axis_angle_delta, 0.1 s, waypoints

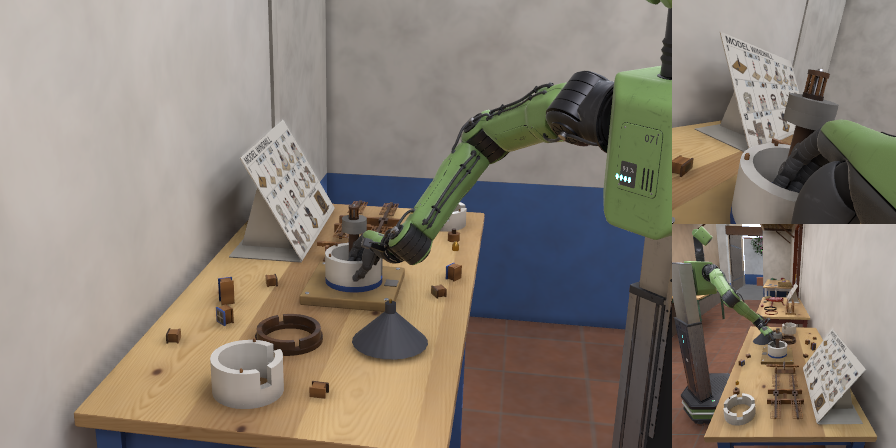R 212 -651 881, 20 -51 -84, -47 -80 38, 33, tips 15 23 125, 23 71 125, 7 71 125, -10 40 66. Base. Camera 1266 858 1643, -52 -78 -34, -83 55 0

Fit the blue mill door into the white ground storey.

position: -0.1 0.7 3.0; rotation: -0.99 0.01 0.13 4.7; gripper: 3.4; thumb: 0.0 0.0 0.0; index: 0.0 0.0 0.0; middle: -0.1 -0.1 0.0; ring: 0.0 0.0 0.0
base: 0.0 0.0 0.0
